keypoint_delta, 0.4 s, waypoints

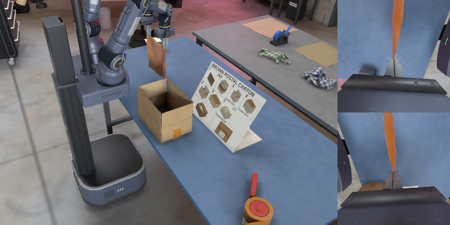R -18 815 1689, 0 100 0, 88 0 48, 2. L -122 816 1878, 0 100 0, -88 0 -47, 2. Base. Camera 1083, 0 61 79, 100 -1 0

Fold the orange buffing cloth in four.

R500500500496500498504500502 L500500500496500498504500502
